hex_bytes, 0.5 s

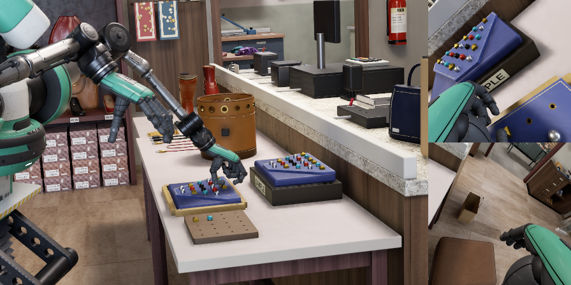R -164 262 1407, 0 100 0, 99 0 -16, 96, tips 15 -12 123, 21 106 124, 4 106 125, -13 107 122, -28 104 102. L 13 552 2070, -1 100 -1, -99 -1 -17, 12, tips 17 -28 105, 17 -66 108, 6 -43 73, -10 -41 65, -22 -40 59. Camera 590, -1 20 98, 100 6 0

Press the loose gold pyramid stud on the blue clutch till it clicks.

7FB7F87FF7FF8017FB00080080080080080080080080080080080080080080080080881D8D9800800802DFC7FB80280F80080080080080080080180480F80A80C808
